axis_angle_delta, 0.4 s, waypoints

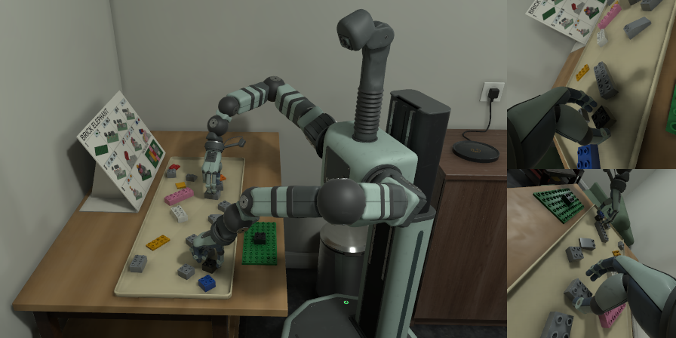R 419 -280 827, 0 0 -100, 51 86 0, 43, tips 13 12 104, 20 67 106, 6 67 105, -8 34 55. L 513 65 812, 1 0 -100, -70 71 0, 42, tips 13 -12 105, 20 -67 106, 5 -67 105, -8 -34 56. Base. Camera 674 980 1586, -26 -84 -48, -96 29 0

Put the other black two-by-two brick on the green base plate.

right position: 0.0 0.0 0.0; gripper: 4.3; thumb: 0.0 0.0 0.0; index: 0.0 0.0 0.0; middle: 0.0 0.0 0.0; ring: 0.0 0.0 0.0
left position: 0.0 0.0 -1.1; rotation: -0.87 -0.33 -0.36 0.1; gripper: 2.9; thumb: 0.0 -0.7 0.0; index: 0.0 0.9 0.0; middle: 0.0 0.8 0.0; ring: 0.0 -0.1 0.0
base: 0.0 0.0 0.0
